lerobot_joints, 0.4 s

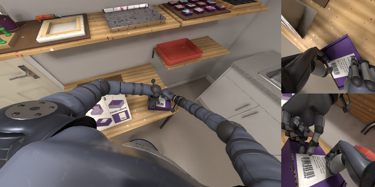R joints 49 14 -97 44 14 32 43, 572 34 84, 23 53 -82, 32 75 58, 0, tips 21 44 80, 17 51 125, 6 43 74, -10 40 66, -22 39 60. L joints 48 21 -83 84 -128 75 -1, 480 31 95, 27 -58 -77, 32 -70 63, 7, tips 15 -31 125, 15 -63 126, 6 -44 74, -10 -40 66, -21 -39 60. Torso joints 899. Base. Head 22 58. Camera 113 26 796, 49 20 -85, 37 -93 0
{"right_j1.pos": 48.9, "right_j2.pos": 14.4, "right_j3.pos": -96.6, "right_j4.pos": 43.9, "right_j5.pos": 13.7, "right_j6.pos": 32.2, "right_j7.pos": 42.9, "right_grip.pos": 0, "right_thumb_x.pos": 21.0, "right_thumb_y.pos": 44.3, "right_thumb_z.pos": 80.2, "right_index_x.pos": 16.7, "right_index_y.pos": 50.8, "right_index_z.pos": 125.3, "right_middle_x.pos": 5.9, "right_middle_y.pos": 43.3, "right_middle_z.pos": 74.3, "right_ring_x.pos": -10.3, "right_ring_y.pos": 40.0, "right_ring_z.pos": 66.4, "right_little_x.pos": -22.3, "right_little_y.pos": 38.6, "right_little_z.pos": 60.0, "left_j1.pos": 47.8, "left_j2.pos": 21.3, "left_j3.pos": -82.7, "left_j4.pos": 84.0, "left_j5.pos": -128.3, "left_j6.pos": 75.4, "left_j7.pos": -0.9, "left_grip.pos": 8, "left_thumb_x.pos": 15.2, "left_thumb_y.pos": -31.1, "left_thumb_z.pos": 124.7, "left_index_x.pos": 15.1, "left_index_y.pos": -63.0, "left_index_z.pos": 125.7, "left_middle_x.pos": 6.1, "left_middle_y.pos": -44.0, "left_middle_z.pos": 74.3, "left_ring_x.pos": -10.0, "left_ring_y.pos": -40.0, "left_ring_z.pos": 66.1, "left_little_x.pos": -21.4, "left_little_y.pos": -39.3, "left_little_z.pos": 59.6, "t1.pos": 898.9, "forward.pos": 0.0, "left.pos": 0.0, "turn_left.pos": 0.0, "pan.pos": 22.0, "tilt.pos": 58.1}

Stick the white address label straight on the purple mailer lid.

{"right_j1.pos": 48.9, "right_j2.pos": 14.1, "right_j3.pos": -96.7, "right_j4.pos": 43.2, "right_j5.pos": 13.6, "right_j6.pos": 32.6, "right_j7.pos": 43.1, "right_grip.pos": 0, "right_thumb_x.pos": 21.8, "right_thumb_y.pos": 44.5, "right_thumb_z.pos": 80.8, "right_index_x.pos": 15.7, "right_index_y.pos": 53.8, "right_index_z.pos": 125.3, "right_middle_x.pos": 5.9, "right_middle_y.pos": 43.1, "right_middle_z.pos": 74.6, "right_ring_x.pos": -10.3, "right_ring_y.pos": 40.0, "right_ring_z.pos": 66.3, "right_little_x.pos": -22.3, "right_little_y.pos": 38.6, "right_little_z.pos": 59.9, "left_j1.pos": 47.9, "left_j2.pos": 20.5, "left_j3.pos": -82.6, "left_j4.pos": 83.0, "left_j5.pos": -128.2, "left_j6.pos": 75.1, "left_j7.pos": -1.1, "left_grip.pos": 9, "left_thumb_x.pos": 15.4, "left_thumb_y.pos": -31.2, "left_thumb_z.pos": 124.7, "left_index_x.pos": 14.5, "left_index_y.pos": -65.8, "left_index_z.pos": 126.2, "left_middle_x.pos": 6.1, "left_middle_y.pos": -43.9, "left_middle_z.pos": 74.2, "left_ring_x.pos": -10.0, "left_ring_y.pos": -40.0, "left_ring_z.pos": 66.2, "left_little_x.pos": -21.2, "left_little_y.pos": -39.3, "left_little_z.pos": 59.7, "t1.pos": 898.7, "forward.pos": 0.1, "left.pos": 0.0, "turn_left.pos": 0.0, "pan.pos": 22.0, "tilt.pos": 58.1}
